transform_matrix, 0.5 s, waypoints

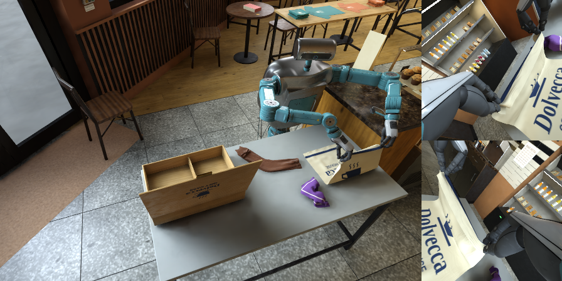R 639 -88 190, 9 5 -99, 90 42 11, 0, tips 13 37 125, 23 49 125, 5 53 126. L 640 177 191, 10 -4 -99, -90 42 -10, 0, tips 14 -39 125, 24 -48 125, 5 -50 126. Base. Camera 1227 -977 1162, -67 22 -70, 33 95 -2
right matrix: -0.420 0.902 0.094 0.639 0.907 0.418 0.047 -0.088 0.003 0.105 -0.994 0.190; gripper: 0.000; thumb: 0.013 0.037 0.125; index: 0.023 0.049 0.125; middle: 0.005 0.053 0.126
left matrix: -0.420 -0.903 0.096 0.640 -0.908 0.418 -0.041 0.177 -0.003 -0.105 -0.994 0.191; gripper: 0.000; thumb: 0.014 -0.039 0.125; index: 0.024 -0.048 0.125; middle: 0.005 -0.050 0.126
base: 0.000 0.000 0.000

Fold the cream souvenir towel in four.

right matrix: -0.419 0.908 0.005 0.593 0.908 0.419 0.003 -0.088 0.001 0.006 -1.000 0.177; thumb: 0.017 0.063 0.116; index: 0.020 0.036 0.119; middle: 0.005 0.044 0.122
left matrix: -0.418 -0.908 0.006 0.593 -0.908 0.418 0.002 0.176 -0.005 -0.005 -1.000 0.177; thumb: 0.017 -0.061 0.117; index: 0.019 -0.034 0.119; middle: 0.005 -0.043 0.122
